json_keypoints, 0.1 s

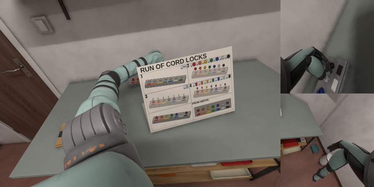R 427 -189 277, -1 0 -100, 100 0 -1, 81, tips 13 -10 103, 18 89 104, 3 90 105. L 512 633 30, 1 0 -100, -84 -55 -1, 0, tips 14 -34 89, 16 -42 90, 6 -37 54. Base. Head 62 39. Camera 102 72 518, 26 69 -68, 88 -46 -13
{"right": {"points": [427.9, -188.9, 397.3, 376.7, -189.0, 277.7, 477.3, -189.1, 277.0], "thumb": [12.6, -10.4, 103.3], "index": [17.8, 89.0, 104.3], "middle": [3.4, 89.6, 105.3]}, "left": {"points": [510.5, 632.2, 150.2, 503.2, 627.1, 30.1, 519.9, 638.1, 30.3], "thumb": [13.6, -34.3, 88.6], "index": [16.5, -42.3, 89.6], "middle": [5.8, -37.5, 53.5]}, "base": [0.0, 0.0, 0.000], "head": [1.091, 0.688]}

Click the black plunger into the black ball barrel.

{"right": {"points": [429.5, -186.5, 397.5, 378.1, -186.9, 277.9, 478.7, -187.1, 277.0], "thumb": [12.6, -10.3, 103.3]}, "left": {"points": [510.1, 633.2, 144.1, 501.3, 627.7, 24.1, 518.1, 638.7, 24.1], "thumb": [17.6, -51.2, 79.5], "index": [19.8, -28.2, 79.9], "middle": [5.8, -37.7, 53.3]}, "base": [0.0, 0.2, 0.000], "head": [1.089, 0.687]}
